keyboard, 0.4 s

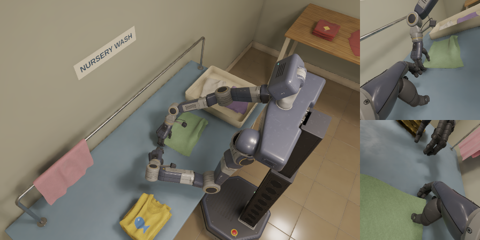R -53 1398 916, 6 100 7, -64 9 -76, 52, tips 15 14 125, 24 80 125, 7 80 125, -10 41 66, -22 39 60. L -71 1326 741, 15 95 27, 11 26 -96, 62, tips 15 -8 125, 24 -86 125, 7 -85 125, -10 -40 66, -22 -40 59. Base. Camera 2218, 2 79 61, 100 -3 0

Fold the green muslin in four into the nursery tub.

R> a1 f1 x6 thumb 0 5 0 index 0 -4 0 middle 0 -4 0
